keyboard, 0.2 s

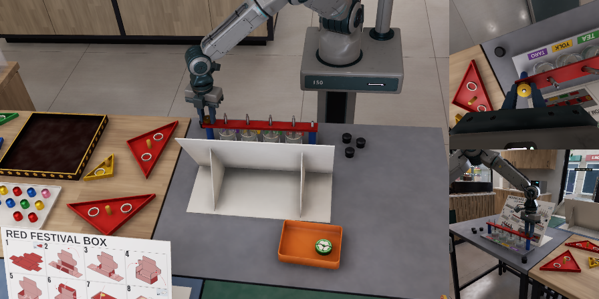R -166 1086 1271, 0 100 0, 92 0 -39, 27. Base. Camera 1202, -7 69 72, 99 10 0

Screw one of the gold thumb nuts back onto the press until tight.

> e3 x27
